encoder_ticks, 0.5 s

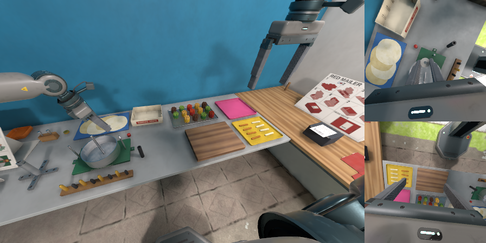R joints -6 129 23 108 -49 90 -152, 442 -427 419, 0 0 -100, 0 100 0, 128. L joints 114 44 -118 102 -72 60 -9, 647 215 184, 15 -25 -96, -86 -51 0, 30. Torso joints 703. Base. Camera 135 -24 599, 72 -21 -67, -28 -96 0
1981,3517,2308,3276,1494,3071,320,128,3349,2552,706,3205,1224,2728,1946,30,703,0,0,2048

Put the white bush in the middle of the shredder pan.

1979,3517,2307,3276,1494,3071,320,128,3393,2655,707,3227,1245,2795,1871,0,704,0,0,2048
